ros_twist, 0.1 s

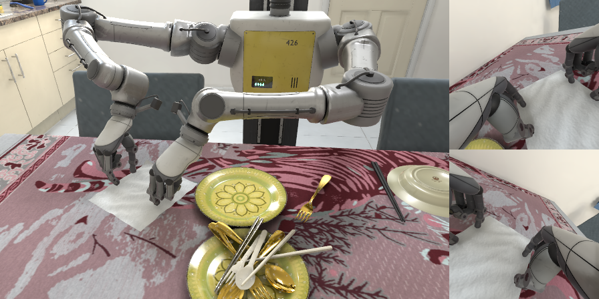R 513 -393 776, 4 13 -99, 88 -47 -2, 25, tips 14 22 134, 17 79 135, 7 47 81, -11 44 72. L 580 -266 778, -11 -18 -98, -89 46 1, 25, tips 14 -22 134, 17 -80 136, 7 -47 81, -11 -43 71. Camera 1153 -59 1264, -84 -10 -53, -11 99 -1

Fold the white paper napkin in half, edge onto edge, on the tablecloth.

right_twist: {linear: {x: -0.001, y: -0.001, z: -0.028}, angular: {x: 0.00, y: 0.00, z: 0.00}}
right_gripper: {position: 0.025}
right_thumb: {thumb_x: 0.000, thumb_y: 0.000, thumb_z: 0.000}
right_index: {index_x: 0.000, index_y: 0.000, index_z: 0.000}
right_middle: {middle_x: 0.000, middle_y: 0.000, middle_z: 0.000}
right_ring: {ring_x: 0.000, ring_y: 0.000, ring_z: 0.000}
left_twist: {linear: {x: 0.000, y: 0.000, z: -0.031}, angular: {x: 0.00, y: 0.00, z: 0.00}}
left_gripper: {position: 0.025}
left_thumb: {thumb_x: 0.000, thumb_y: 0.000, thumb_z: 0.000}
left_index: {index_x: 0.000, index_y: 0.000, index_z: 0.000}
left_middle: {middle_x: 0.000, middle_y: 0.000, middle_z: 0.000}
left_ring: {ring_x: 0.000, ring_y: 0.000, ring_z: 0.000}
